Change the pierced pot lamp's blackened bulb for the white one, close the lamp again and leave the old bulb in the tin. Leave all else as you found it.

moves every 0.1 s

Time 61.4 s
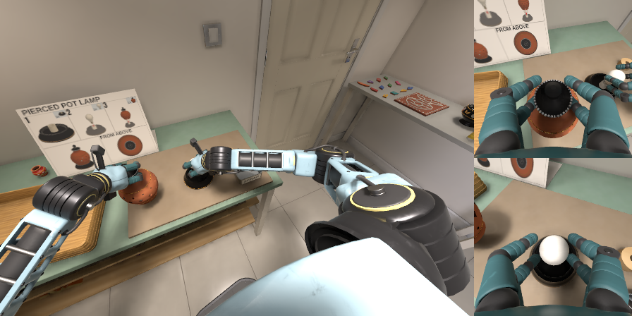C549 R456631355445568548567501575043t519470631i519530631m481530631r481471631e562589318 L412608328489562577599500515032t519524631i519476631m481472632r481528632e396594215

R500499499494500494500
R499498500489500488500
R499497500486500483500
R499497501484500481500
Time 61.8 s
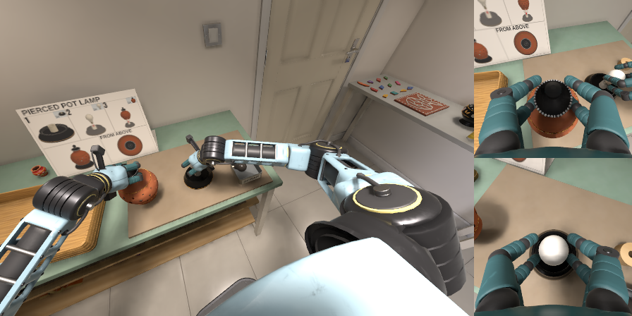C549 R456631355455580540567500574042t519471631i519529631m481529631r481471631e558587321 L412608328488562577599500515032t519524631i519476631m481472632r481528632e396594215

R499497500483500481500
R499496500483500481500
R499496500483500481500
R499496500485497481500
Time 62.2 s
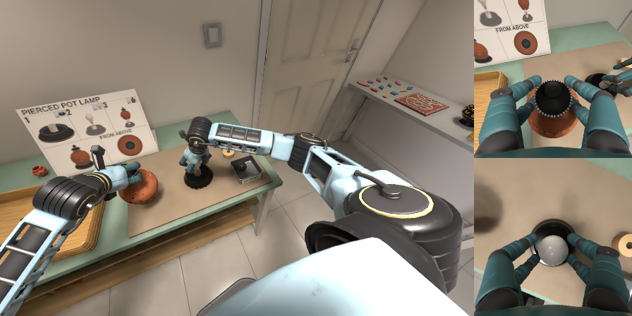C549 R456630355475594522567500575041t519471631i519529631m481529631r481471631e546583324 L412608328488562577599500515032t519524631i519476631m481472632r481528632e396594215

R499497500491481482500
R499498500498462484500
R500498500502448486500
R501498500503443487500
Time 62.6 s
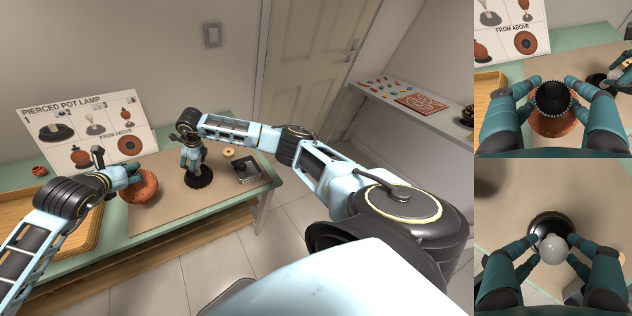C549 R456630355487599511529493595041t519471631i519529631m481529631r481471631e537578326 L412608328489562577599500515032t519524631i519476631m481472632r481528632e396594215

R501498500502442488500
R500499499500441489500
R500499499499440490500
R500499500498440491500
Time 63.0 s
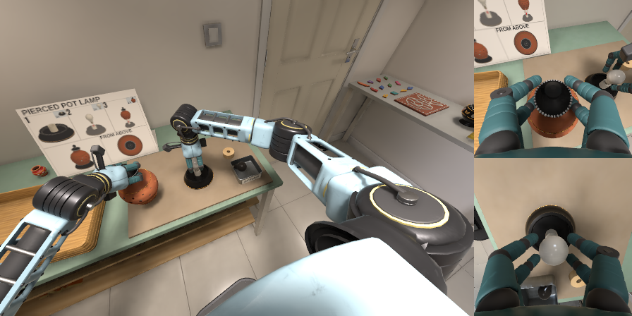C549 R456630355495600505460494591041t519471631i519529631m481529631r481471631e532574326 L412608328489562577599500515032t519524631i519476631m481472632r481528632e396594215

R500498500498440493500
R501498500497444494500
R501498499498460496500
R501499499499479498500
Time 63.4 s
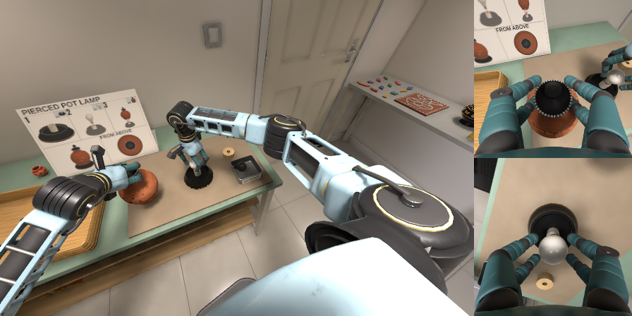C549 R456630355500600500416500554041t519471631i519529631m481529631r481471631e528571326 L412608328489562577599500515032t519524631i519476631m481472632r481528632e396594215

hold
R501499499500498500500
R501499499
hold
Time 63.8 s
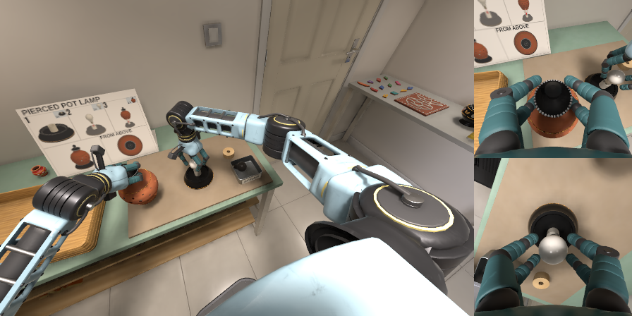C549 R456630355500600500414500551041t519471631i519529631m481529631r481471631e527571326 L412608328489562577599500515032t519524631i519476631m481472632r481528632e396594215

hold
hold
hold
R502500499
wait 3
Rt500505500i500496500m500495500r500505500
hold
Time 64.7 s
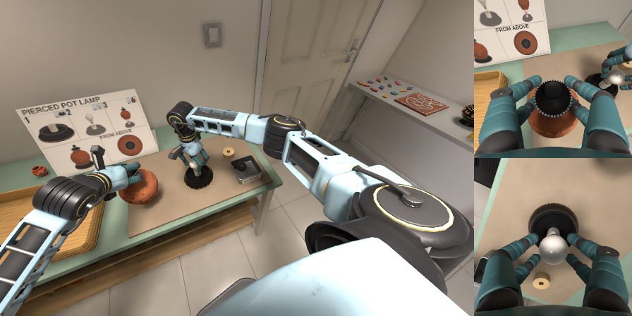C549 R456630355500600500414500551040t519472631i519528631m481528631r481472631e528571326 L412608328489562577599500515032t519524631i519476631m481472632r481528632e396594215

Rt500505500i500496500m500495500r500505500
Rt500505500i500496500m500495500r500505500
Rt500505500i500496500m500495500r500505500
Rt500505500i500496500m500495500r500505500
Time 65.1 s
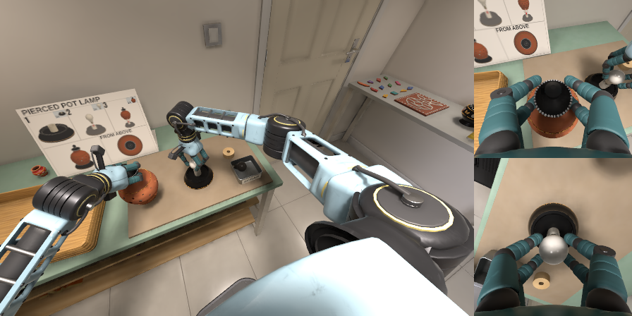C549 R456630355500600500414500551029t519478631i519524631m481522631r481478631e528571326 L412608328489562577599500515032t519524631i519476631m481472632r481528632e396594215

Rt500505500i500496500m500500499r500505500
Rt500503499i500496499m500495499r500505499
Rt500508497i500486496m500485495r500513495
Rt500514494i500477491m500475490r500521490
R501499499500504500500t499515494i500476490m500475489r500523490
R501499499500522500500m500476490
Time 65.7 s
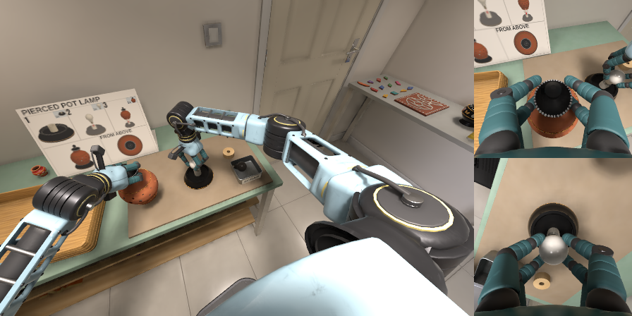C549 R456630355500600500415500553023t519481630i519521630m481520630r481481630e528571326 L412608328489562577599500515032t519524631i519476631m481472632r481528632e396594215

R501499499500544500500
R501499499500560500500e497508496
R501499499500566500500
R501499499501568500500
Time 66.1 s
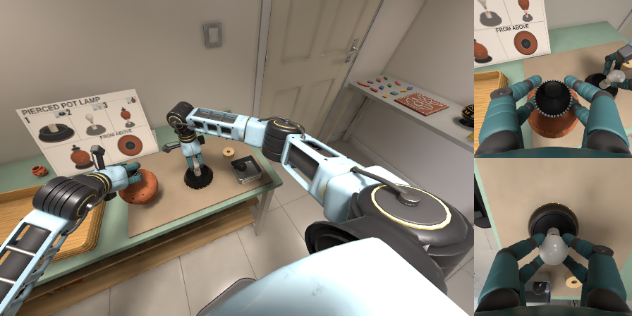C549 R456630355500600500466501594023t519481630i519521630m481520630r481481630e527573325 L412608328489562577599500515032t519524631i519476631m481472632r481528632e396595215

R501499499501568500500
R501499499501568500500
R501499499500568501500
R501499499500568501500
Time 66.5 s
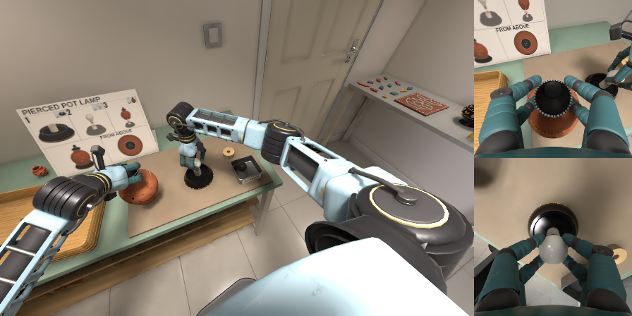C549 R456631355500600500544500590023t519481630i519521630m481520631r481481630e527575325 L412608328489562577599500515032t519524631i519476631m481472632r481528632e396595215

R501499499500568500500
R501499499500568500500
R502499499501568500500
R502499500501568500500
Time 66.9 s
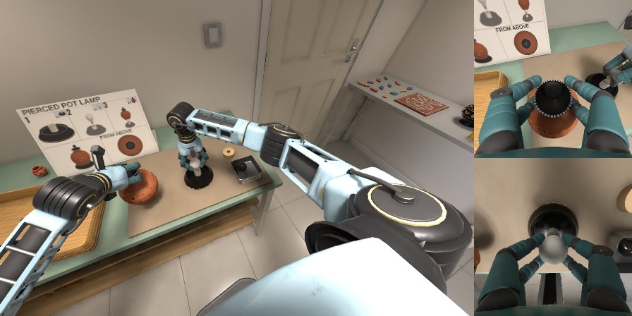C549 R456631355500600500595500531023t519481630i519521630m481519630r481481630e527576324 L412608328489562577599500515032t519524631i519476631m481472632r481528632e396595215

R502499499501568500500e497509495
R502499499500568500500
R502499499500568500500
R502499499500568500500
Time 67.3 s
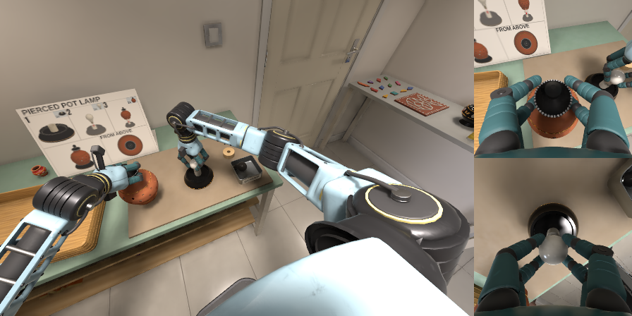C549 R456631355500600500588500453023t519481630i519521630m481520630r481481630e526579323 L412608328489562577599500515032t519524631i519476631m481472632r481528632e396594215

R502499499500568500500
R502499499500568500500
R502499499500568500500
R502499499500568500500e494508494
